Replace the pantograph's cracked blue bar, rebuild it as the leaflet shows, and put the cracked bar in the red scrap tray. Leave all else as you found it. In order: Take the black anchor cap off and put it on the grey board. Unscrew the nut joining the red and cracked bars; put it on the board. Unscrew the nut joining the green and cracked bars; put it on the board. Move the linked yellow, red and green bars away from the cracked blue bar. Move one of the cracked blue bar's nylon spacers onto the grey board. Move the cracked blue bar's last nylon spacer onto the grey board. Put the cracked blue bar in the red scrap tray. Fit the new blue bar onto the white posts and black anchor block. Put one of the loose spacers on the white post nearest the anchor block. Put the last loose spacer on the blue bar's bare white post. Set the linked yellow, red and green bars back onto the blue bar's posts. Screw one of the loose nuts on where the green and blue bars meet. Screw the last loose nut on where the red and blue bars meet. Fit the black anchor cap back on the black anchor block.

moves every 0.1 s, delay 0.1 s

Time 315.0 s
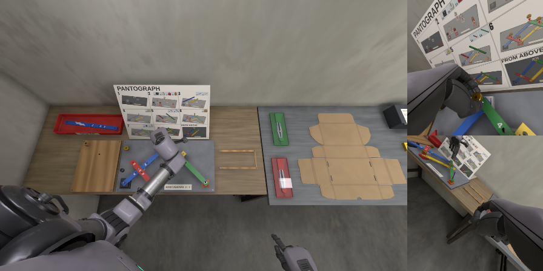C568 R569694216500600500482500598000t533578595i526610621m505540564r489537559l473536554e538632123 L455719331500600500549500413017t515471624i522439625m505439625r488457556l472460550e432654237 E535568

hold
hold
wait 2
L499506499
L498511499
L498511499
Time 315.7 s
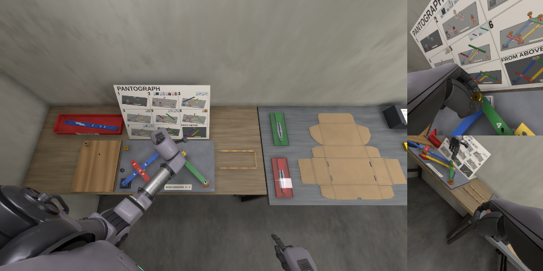C568 R569694216500600500482500598000t533578595i526610621m505540564r489537559l473536554e538632123 L455721331500600500550500413017t515471624i522439625m505439625r488457556l472460550e432654237 E535568

L500507501501500500500
hold
hold
L500500500
hold
L500500500500502500500t505471488
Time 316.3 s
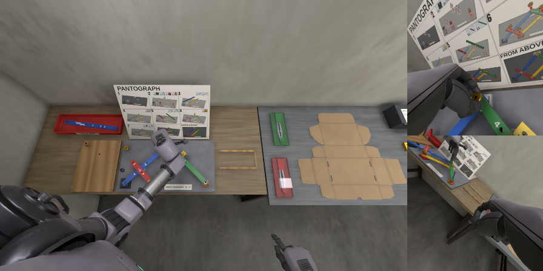C568 R569694216500600500482500598000t533578595i526610621m505540564r489537559l473536554e538632123 L455723331500600501550500413017t515471624i522439625m505439625r488457556l472460550e432654238 E535568

L500500500500511500500
L500500500500522500500
L500501500500537500500
L501501499499548500500
L500500499500553500500
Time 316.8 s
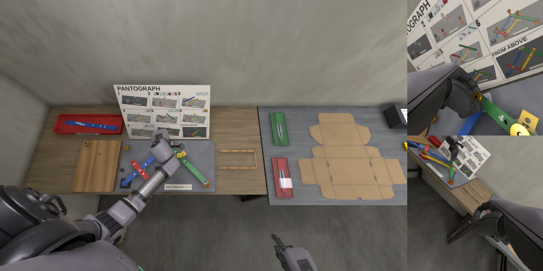C568 R569694216500600500482500598000t533578595i526610621m505540564r489537559l473536554e538632123 L455723331500600500522500403017t517471624i522439625m505440625r488457556l472460550e426653236 E535568

L500501499500553500500t501471488
L500501499500551500500
L500500499499552500500
L500500498499553499500
L500501498499555499500
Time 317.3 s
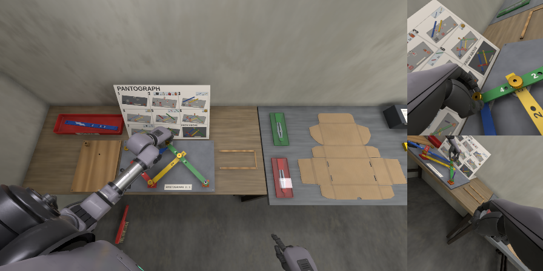C568 R569694216500600500482500598000t533578595i526610621m505540564r489537559l473536554e538632123 L455723330499600501430500429017t517471624i522439625m505440625r488457556l472460550e404647246 E535568

L499500498499557500500
L499500499498557500500
L499500499498557500500
L498500499498558500500
L498500499498556500500t500471488
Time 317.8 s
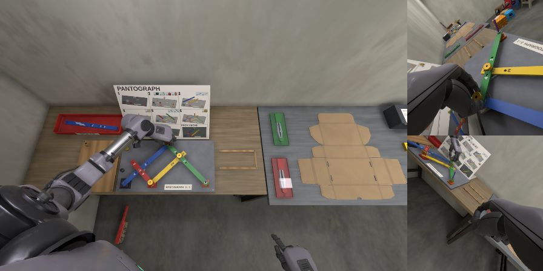C568 R569694216500600500482500598000t533578595i526610621m505540564r489537559l473536554e538632123 L454723330499600502401499510017t517471624i522439625m505440625r488457556l472460550e404644265 E535568

L498500500498557501500
L498500500499557501500
L499500501499557501500
L499500501499556502500
L499499501499557502500
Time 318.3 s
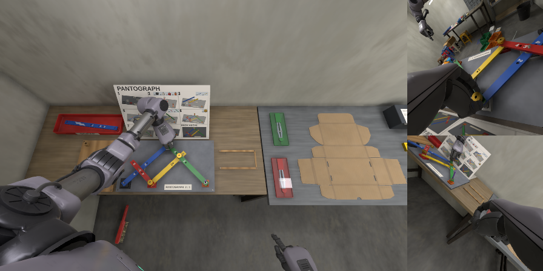C568 R569694216500600500482500598000t533578595i526610621m505540564r489537559l473536554e538632123 L454724330501600502454499589017t515470624i522439625m505439625r488457556l472460550e428644282 E535568

L499499501499548502500
L500499501500538502500t503473489i499515494m500514493
L500499501500524502500t501487496i499507498m500507497
Lt500501500i500500501m500501500
Li500499500m500499500
